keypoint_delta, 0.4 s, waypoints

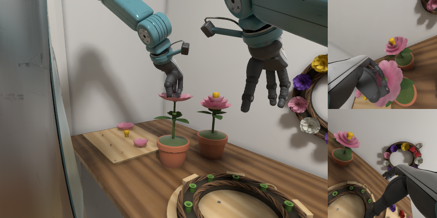R 210 82 416, 0 100 0, 82 0 57, 96, tips 15 -12 123, 21 106 124, 4 106 125. L 36 121 627, 3 100 -5, -40 -3 -91, 2, tips 18 -34 106, 19 -57 109, 6 -45 63. Base. Camera 327, 1 23 97, 100 -3 0

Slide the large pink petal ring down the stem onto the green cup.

R500500500 L500500500486499468514501532t496528518i500466518m499478550
